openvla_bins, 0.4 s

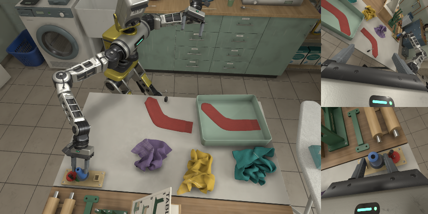R -382 298 931, -11 97 22, -98 -14 11, 50. L 179 -434 1122, -17 98 -2, -90 -17 -41, 110. Base. Camera 1835, -1 -60 -80

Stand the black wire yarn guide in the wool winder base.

143 99 129 130 114 114 117 128 128 128 128 128 128 255 128 128 128
